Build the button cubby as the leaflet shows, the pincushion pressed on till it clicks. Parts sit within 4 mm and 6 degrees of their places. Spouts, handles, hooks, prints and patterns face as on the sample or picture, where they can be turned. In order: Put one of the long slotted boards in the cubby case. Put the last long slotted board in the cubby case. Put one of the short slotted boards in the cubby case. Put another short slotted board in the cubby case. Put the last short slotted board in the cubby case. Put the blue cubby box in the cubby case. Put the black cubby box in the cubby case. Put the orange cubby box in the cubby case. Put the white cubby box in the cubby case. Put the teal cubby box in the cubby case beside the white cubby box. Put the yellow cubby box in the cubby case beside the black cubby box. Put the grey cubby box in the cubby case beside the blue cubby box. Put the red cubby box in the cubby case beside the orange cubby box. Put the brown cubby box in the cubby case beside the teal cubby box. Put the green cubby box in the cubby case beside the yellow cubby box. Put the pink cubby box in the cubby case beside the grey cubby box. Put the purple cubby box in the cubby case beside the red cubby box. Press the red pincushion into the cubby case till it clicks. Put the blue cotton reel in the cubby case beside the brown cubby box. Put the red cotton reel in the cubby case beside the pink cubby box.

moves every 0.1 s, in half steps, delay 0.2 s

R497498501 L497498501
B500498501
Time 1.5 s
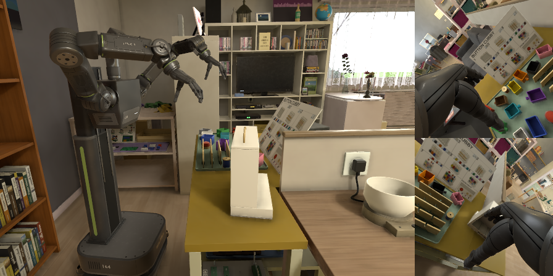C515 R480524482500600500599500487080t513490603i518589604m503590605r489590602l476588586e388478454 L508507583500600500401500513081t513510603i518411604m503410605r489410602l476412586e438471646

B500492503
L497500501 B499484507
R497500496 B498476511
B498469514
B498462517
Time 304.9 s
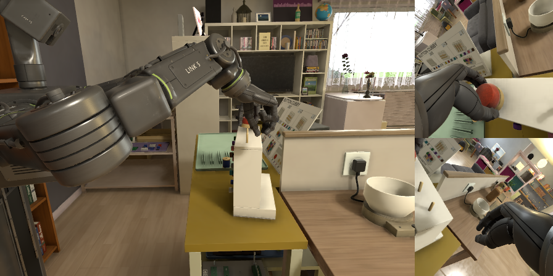C515 R531531387514599504595486527006t512530605i520548605m505548605r492534556l483533550e463513318 L533540452488599491415485449040t513494604i520441605m506441605r492464547l482465543e446505467

L496504500t501487500i499508498m500504499
L495504502t501489500i499507498m500503499
Lt501488500m500504499
L493504501t501485499i499508498
Lt501484499i499509498m500505499
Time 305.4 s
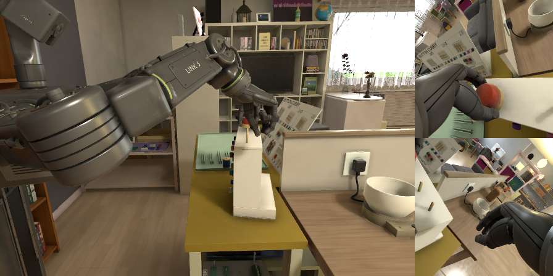C515 R531530387514599504595486527006t512530605i520548605m505548605r492534556l483533550e463513318 L533540452488599491415485449040t513494605i519441605m506441605r492464547l482465543e446505467

L496500500
L496502500
hold
L495504502
L495506502
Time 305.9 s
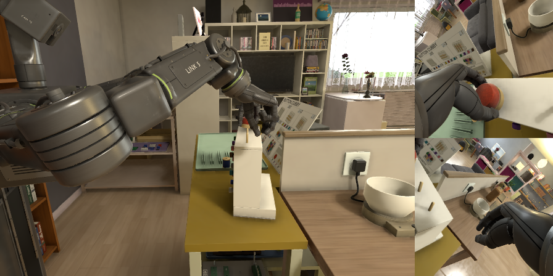C515 R531531387514599504595486527006t512530605i520548605m505548605r492534556l483533550e463513318 L533540452488599491415485449040t513493605i520441605m506441605r492464547l482465543e446505467

hold
L491504500
L493502501
L495502502
L496504503
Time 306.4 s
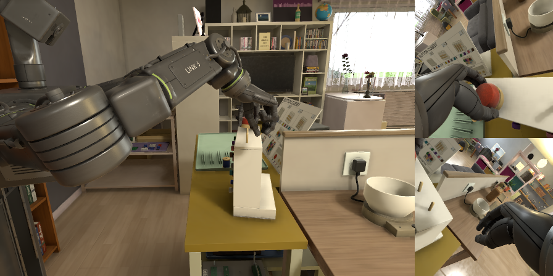C515 R531531387514599504595486527006t512530605i520548605m505548605r492534556l483533550e463513318 L533541452488599492415486449040t513493605i520441605m506441605r492464547l482465543e446505468

hold
L495506502
hold
L493504505
L494502503
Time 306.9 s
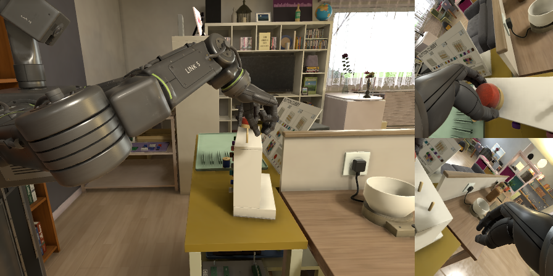C515 R531530387514599504595486527006t512530605i520548605m505548605r492534556l483533550e463513318 L533541452488599491415485449040t513493605i520441605m506441605r492464547l482465543e446505468

L496504503
hold
hold
L495506502
hold
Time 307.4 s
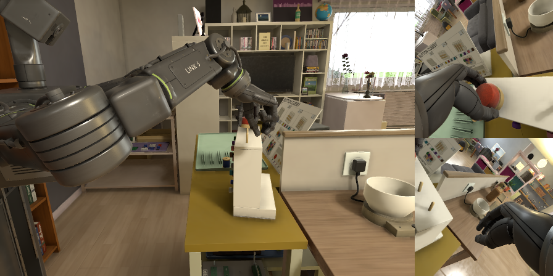C515 R531530387514599504595486527006t512530605i520548605m505548605r492534556l483533550e463513318 L533541452488599491415485449040t513493605i520441605m506441605r492464547l482465543e446505468

L494502506
L497502505
L496504503
hold
L495506502
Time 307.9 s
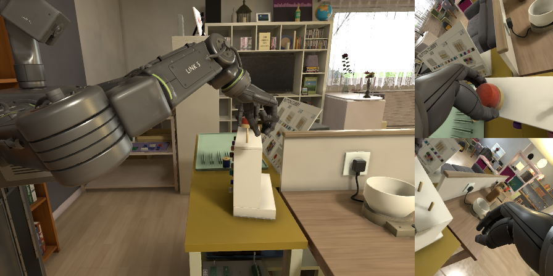C515 R531531387514599504595486527006t512530605i520548605m505548605r492534556l483533550e463513318 L533541452488599491415485449040t513493605i520441605m506441605r492464547l482465543e446505469

L495508502
L496506503
L496504503
hold
hold
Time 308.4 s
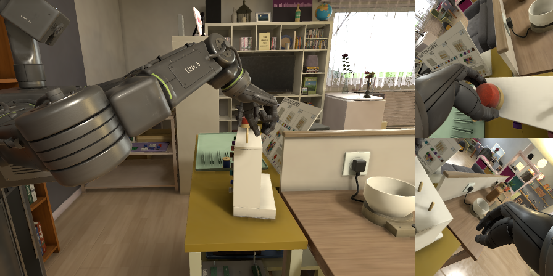C515 R531530387514599504595486527006t512530605i520548605m505548605r492534556l483533550e463513318 L533541452488599491415485449040t513493605i520441605m506441605r492464547l482465543e446505469

hold
hold
L496506500
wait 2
L496506503
hold
L500504504
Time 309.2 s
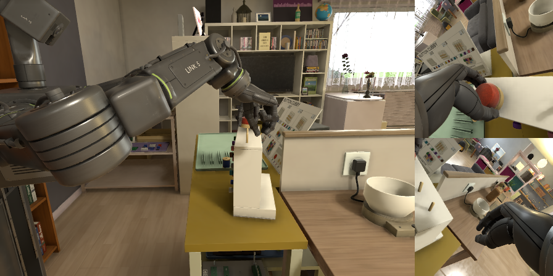C515 R531530387514599504595486527006t512530605i520548605m505548605r492534556l483533550e463513318 L533541452488599491415485449040t513493605i520441605m506441605r492464547l482465543e446505469

L501504503t502485499
L501502503
L500500500
L498500499
L497500496
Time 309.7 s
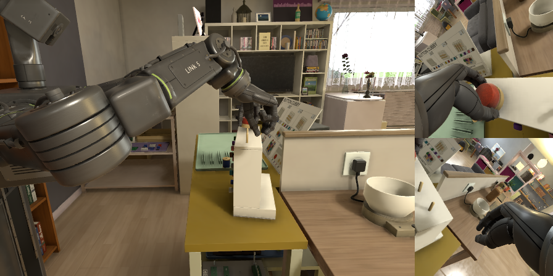C515 R531530387514599504595486527006t512530605i520548605m505548605r492534556l483533550e463513318 L533541453488599491415485449040t513494605i520441605m506442605r492464547l482465543e446506466

L496498495
L493500496
L491502500
Lt501489500i499507499m500503499
L492504502m500504499
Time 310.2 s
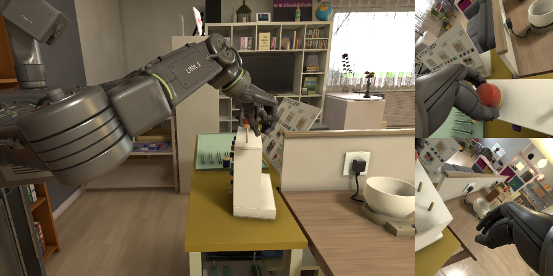C515 R531531387514599504595486527006t512530605i520548605m505548605r492534556l483533550e463513318 L534541452488599491415485449040t513493605i520441605m506441605r492464547l482465543e446506465

L494504503t501487499i499509498
Lt501485499m500506498
L495500502i499510497
hold
L494500499t500485499
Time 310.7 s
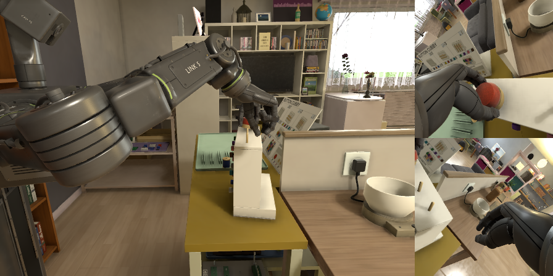C515 R531530387514599504595486527006t512530605i520548605m505548605r492534556l483533550e463513318 L533541452488599491415485449040t514493605i520440605m506441605r492464547l482465543e446506467

L491496500
L491498500
L493502501t501487499i498509498m499504498
L496504500t500490500i499508499m500503499
L496506500
L495506502t500488499m500504499
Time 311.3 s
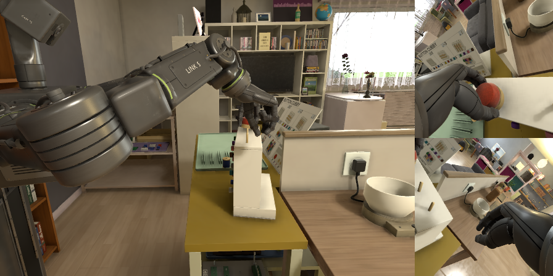C515 R531530387514599504595486527006t512530605i520548605m505548605r492534556l483533550e463513318 L533541451488599491415485449040t514493605i520440605m505441604r492464547l482465543e446505468

L492506502t501486499i499509498
L494506503t501484499i498510498m500505499
L494508503
L495508502
L495506502500500500500
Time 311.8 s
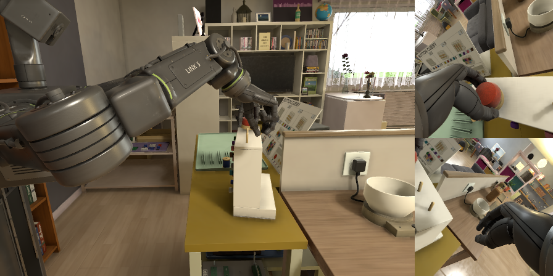C515 R531531387514599504595486527006t512530605i520548605m505548605r492534556l483533550e463513318 L533541451488599491415485449040t513493605i520440605m506441604r492464547l482465543e446505468

hold
L496504503501500498500
hold
hold
L496502500
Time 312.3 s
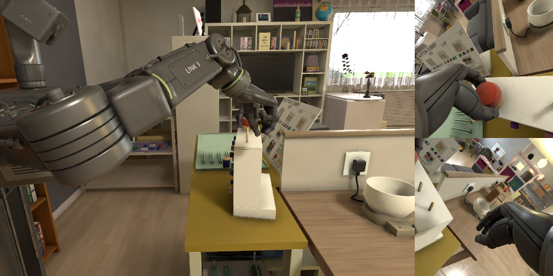C515 R531531387514599504595486527006t512530605i520548605m505548605r492534556l483533550e463513318 L533541451489599492415486449039t513493605i519440606m506442604r492464547l482465543e446505469

L495502502
L495500502
L495498504
L494500503
L496500503
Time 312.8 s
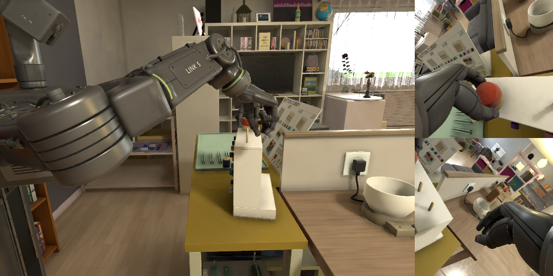C515 R531531387514599504595486527006t512530605i520548605m505548605r492534556l483533550e463513318 L533541451489599492415486449039t513493605i519440606m506442604r492464547l482465543e446505469

L499498502t501486499i499510497m500504499
L497500501t501485499
L495504502t501487499i499509497m500503499
Lt501490499i499508498
L494506503t501489499
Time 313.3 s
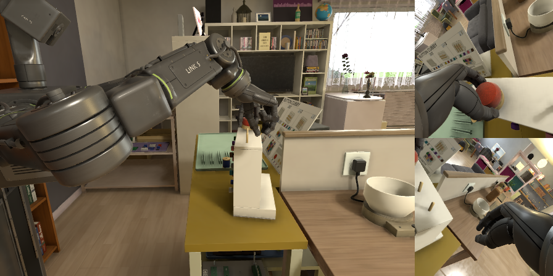C515 R531531387514599504595486527006t512530605i520548605m505548605r492534556l483533550e463513318 L533541451489599492415486449039t513493605i520440605m506442605r492464547l482465543e446505468

L495504502t500487499i499509498
L496504500t500485499i499510498
L495504502t500484499m500504500
L495506502
hold
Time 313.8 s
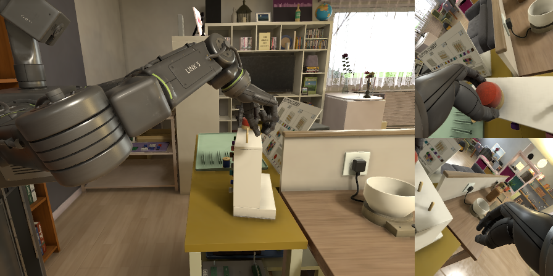C515 R531530387514599504595486527006t512530605i520548605m505548605r492534556l483533550e463513318 L533542451489599492415487449040t513493604i520441605m506442604r492464547l482465543e446505469

L497508501m500504499
hold
L497506501
hold
hold
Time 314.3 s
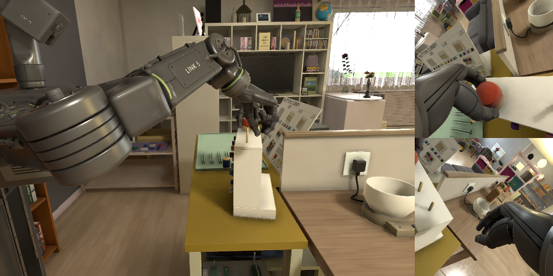C515 R531530387514599504595486527006t512530605i520548605m505548605r492534556l483533550e463513318 L533542451489599492415487449039t513493604i520441605m506442605r492464547l482465543e446506469

L496500503
hold
hold
hold
hold
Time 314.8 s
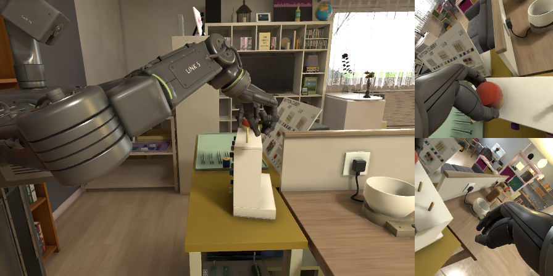C515 R531531387514599504595486527006t512530605i520548605m505548605r492534556l483533550e463513318 L533542452489599492415486449039t513493604i520441605m506442605r492464547l482465543e446506469

hold
L496506503
L496508503
hold
L496498503
hold
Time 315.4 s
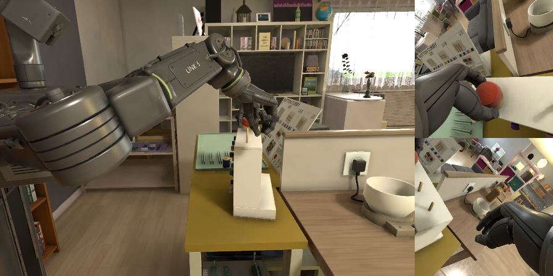C515 R531530387514599504595486527006t512530605i520548605m505548605r492534556l483533550e463513318 L533542452489599492415487449039t513493604i520441605m506442605r492464547l482465543e446506469

hold
hold
L495500502
hold
Lt501490500i498508499m500502500
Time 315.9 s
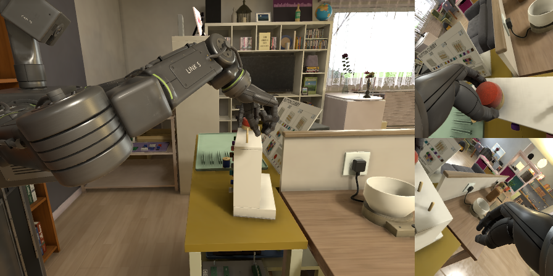C515 R531531387514599504595486527006t512530605i520548605m505548605r492534556l483533550e463513318 L533542452489599492415486449039t513493604i520441605m506442605r492464547l482465543e446506469

L496498503497500496500t502489499i498508498
L495496504495500493500t502487500i498509498m500503499
L495494509492500489500
L496492512489500487500t500489500i499508498m500502499
L496494512488500484500
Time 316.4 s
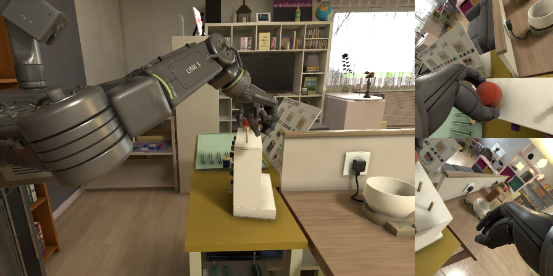C515 R531531387514599504595486527006t512530605i520548605m505548605r492534556l483533550e463513318 L533541452491599490415488449040t514493605i519440605m506442605r492464547l482465543e446505471

L495496509488500484500
L495498509488500484500
L497498510487500486500
L497500510490500490500
L496500507491500491500
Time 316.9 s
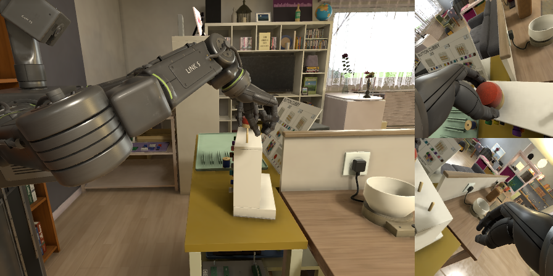C515 R531530387514599504595486527006t512530605i520548605m505548605r492534556l483533550e463513318 L534541454504598481414493450040t513493605i519440605m506441605r492464547l482465543e443504485

hold
hold
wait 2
L496500503
L496504503
L496508503
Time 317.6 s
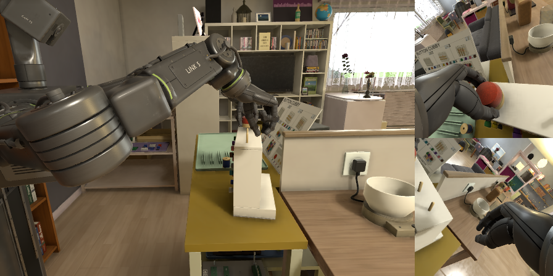C515 R531531387514599504595486527006t512530605i520548605m505548605r492534556l483533550e463513318 L534541454507597477413495450040t513493605i519440605m506441605r492464547l482465543e442504489

L497510501499500502500
L497510501
L497508501
L497506501
L497498501t500487499i499509498m500503500
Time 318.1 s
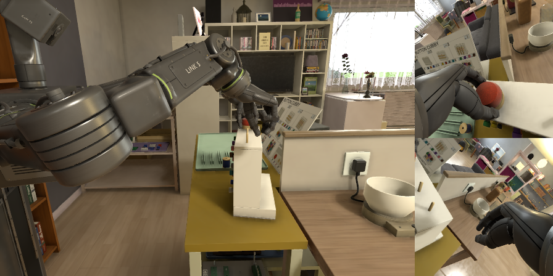C515 R531531387514599504595486527006t512530605i520548605m505548605r492534556l483533550e463513318 L534543454507597477413494450040t513493605i519440605m506441605r492464547l482465543e443505489

Lt500485499i499510498m500504500
hold
hold
hold
hold
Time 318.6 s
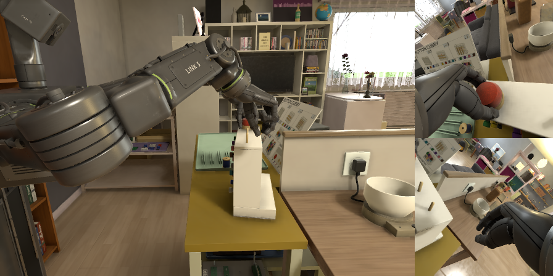C515 R531531387514599504595486527006t512530605i520548605m505548605r492534556l483533550e463513318 L534542454507597477413494450039t513493605i519440606m506442605r492464547l482465543e443505489

L496500500t500486499
Lt500493500i500504499m500502499
L493500501t501500500i500499500m500501500
L493500501t500501500m500499500
L491498500t500502500i499499500m500498500
L492498498t500503500i500498500m500498500
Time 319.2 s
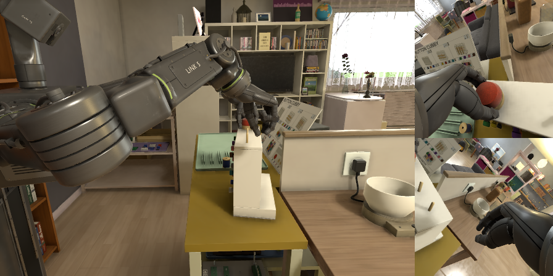C515 R531531387514599504595486527006t512530605i520548605m505548605r492534556l483533550e463513318 L534542454507597477413494450041t513494605i520439606m506441605r492464547l482465543e443505489

L490498497t500504500i500497500m500497500
Lt500508500i500487499m500485500r500500502l500500502
L492498498t500506500i500485499m500482500r500502505l501502504
L496498500503500499500t500502500m500482499r500501503l500501503
L497498501506500501500t500498500i500497500m499487499r500502505l501502504
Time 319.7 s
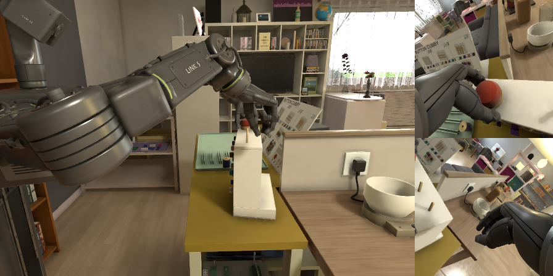C515 R531530387514599504595486527006t512530605i520548605m505548605r492534556l483533550e463513318 L532542453507597477413494450056t513500605i520430606m506432605r492464548l481465544e442505490

L499498497513500505500t500496500r500500503l500501503
L498496495520500506500t500496499i500503500m500502500l501501503
L499494490524500506500t500497500m500507501r500500502
L499494493526498507500i500501500l500500501
L500494496524498506500
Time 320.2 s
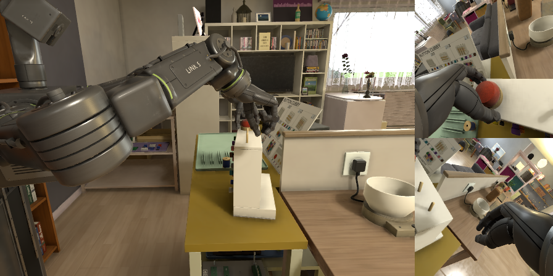C515 R531531387514599504595486527006t512530605i520548605m505548605r492534556l483533550e463513318 L532542453504599485413496450064t513498605i520424605m505418604r492465554l482467549e443504486

L500496496518498505500m500502500r500501501
L497496496512500504500
hold
hold
hold
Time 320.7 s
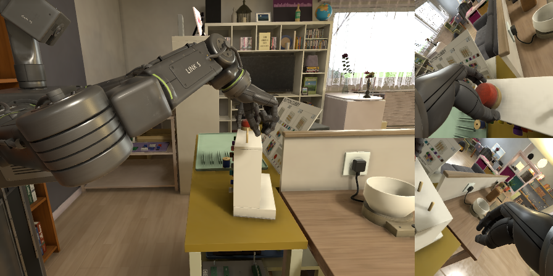C515 R531531387514599504595486527006t512530605i520548605m505548605r492534556l483533550e463513318 L533541452500600500414500449060t513497605i520425605m505424605r492467555l482467550e445503476

Lt500499499i500503500m500503500
Lt500497499i500506500m500505500
Lt500496500m500505500
Lt500494500i500505500m500505500
L496500503t500494500i500505500m500505500
Li500505500m500505500
Lt499495500i500505500m500505500
